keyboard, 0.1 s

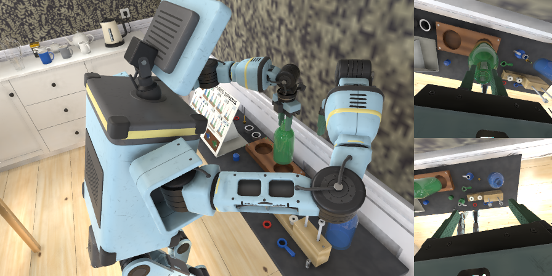R 317 540 640, 0 100 0, 49 0 -87, 110. L 233 669 916, 0 100 1, 39 1 -92, 32. Base. Camera 941, -7 61 79, 99 11 0

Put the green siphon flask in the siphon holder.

L> d1 f6 w1 x32
